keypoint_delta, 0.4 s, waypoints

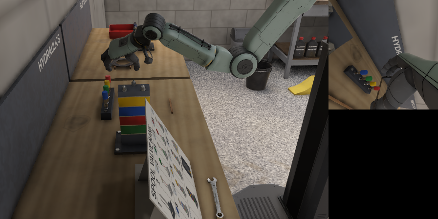R -161 486 1174, -2 81 58, -100 -4 3, 86, tips 20 4 149, 30 108 150, 8 109 150, -13 48 80. Base. Camera 733, 0 50 87, 100 -1 0

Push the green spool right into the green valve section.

R481569533418426580483431538t500514500i500482500m500482500r500500500 B500500500
